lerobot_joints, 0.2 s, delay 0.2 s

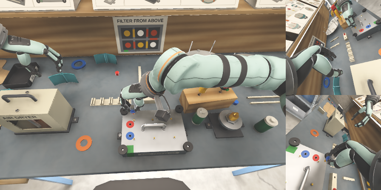R joints 78 46 -62 128 88 -78 53, 369 14 972, 0 -1 -100, 37 93 -1, 9, tips 13 29 104, 21 50 105, 6 50 105. L joints 73 91 -55 112 137 -69 -9, 461 259 1051, 0 0 -100, -45 89 0, 40, tips 13 -13 104, 20 -65 105, 5 -66 106. Torso joints 232. Base. Head -3 46. Camera 144 -3 1347, 59 -3 -81, -5 -100 1
{"right_j1.pos": 77.8, "right_j2.pos": 45.7, "right_j3.pos": -61.9, "right_j4.pos": 127.8, "right_j5.pos": 88.4, "right_j6.pos": -77.7, "right_j7.pos": 52.7, "right_grip.pos": 11, "right_thumb_x.pos": 12.7, "right_thumb_y.pos": 28.9, "right_thumb_z.pos": 104.3, "right_index_x.pos": 20.6, "right_index_y.pos": 49.7, "right_index_z.pos": 105.4, "right_middle_x.pos": 5.6, "right_middle_y.pos": 50.5, "right_middle_z.pos": 105.1, "left_j1.pos": 73.5, "left_j2.pos": 91.2, "left_j3.pos": -55.2, "left_j4.pos": 111.6, "left_j5.pos": 136.9, "left_j6.pos": -68.8, "left_j7.pos": -9.4, "left_grip.pos": 50, "left_thumb_x.pos": 12.9, "left_thumb_y.pos": -12.8, "left_thumb_z.pos": 104.4, "left_index_x.pos": 19.8, "left_index_y.pos": -65.3, "left_index_z.pos": 105.5, "left_middle_x.pos": 5.0, "left_middle_y.pos": -65.7, "left_middle_z.pos": 105.5, "t1.pos": 232.1, "forward.pos": 0.0, "left.pos": 0.0, "turn_left.pos": 0.0, "pan.pos": -2.8, "tilt.pos": 45.9}

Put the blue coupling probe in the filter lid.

{"right_j1.pos": 75.8, "right_j2.pos": 43.1, "right_j3.pos": -62.8, "right_j4.pos": 130.2, "right_j5.pos": 92.4, "right_j6.pos": -74.6, "right_j7.pos": 38.4, "right_grip.pos": 0, "right_thumb_x.pos": 14.7, "right_thumb_y.pos": 40.9, "right_thumb_z.pos": 100.3, "right_index_x.pos": 19.1, "right_index_y.pos": 42.9, "right_index_z.pos": 103.1, "right_middle_x.pos": 5.2, "right_middle_y.pos": 45.7, "right_middle_z.pos": 102.8, "left_j1.pos": 73.5, "left_j2.pos": 91.2, "left_j3.pos": -55.2, "left_j4.pos": 111.6, "left_j5.pos": 136.9, "left_j6.pos": -68.8, "left_j7.pos": -9.4, "left_grip.pos": 49, "left_thumb_x.pos": 13.0, "left_thumb_y.pos": -13.1, "left_thumb_z.pos": 104.4, "left_index_x.pos": 19.7, "left_index_y.pos": -65.4, "left_index_z.pos": 105.4, "left_middle_x.pos": 5.0, "left_middle_y.pos": -66.2, "left_middle_z.pos": 104.7, "t1.pos": 232.1, "forward.pos": 0.0, "left.pos": 0.0, "turn_left.pos": 0.0, "pan.pos": -2.7, "tilt.pos": 45.9}
